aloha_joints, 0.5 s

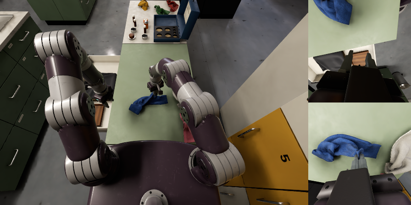R joints -21 69 12 60 0 39 -9, 542 -8 227, 1 0 -100, 49 -87 0, 4. L joints 13 45 5 113 1 16 -128, 423 272 303, 1 0 -100, -91 41 -1, 40. Torso joints 838. Base. Head 0 60. Camera 11 1 1024, 50 0 -87, 0 -100 0
[0.229, 0.780, 0.093, 1.972, 0.019, 0.286, -2.238, 0.43, -0.360, 1.203, 0.202, 1.044, -0.001, 0.680, -0.154, 0.05, 0.838, 0.000, 0.000, 0.000, 0.000, 1.049]

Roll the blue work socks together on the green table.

[0.229, 0.766, 0.120, 1.957, 0.019, 0.289, -2.238, 0.43, -0.357, 1.257, 0.088, 1.118, -0.007, 0.671, -0.540, 0.00, 0.838, 0.000, 0.000, 0.000, 0.000, 1.049]
